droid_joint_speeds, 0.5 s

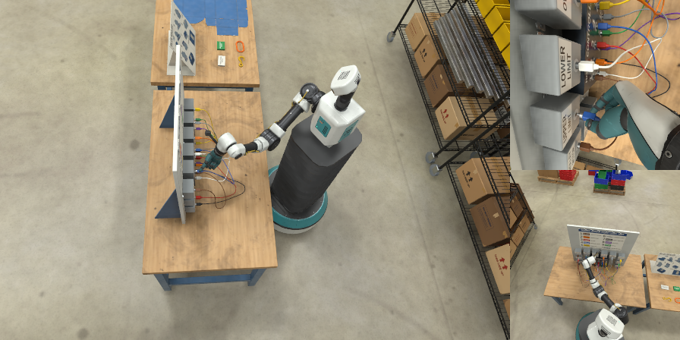R joints 54 -5 73 -9 -95 157, 704 -222 282, 89 18 -42, -33 -37 -87, 3, tips 16 34 125, 16 58 126, 6 45 63, -10 43 56, -22 42 51. Torso joints 359. Base. Camera 1177 489 1968, -37 -29 -88, -77 62 12

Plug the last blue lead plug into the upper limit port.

[0.04, 0.02, -0.07, 0.02, 0.04, 0.00, 1.00, 0.000, 0.000, 0.000, 0.000, 0.000, 0.000, 0.000, 0.000, 0.000, 0.000, 0.000, 0.000, 0.000, 0.000, 0.000, 0.000, 0.000, 0.000, 0.000]
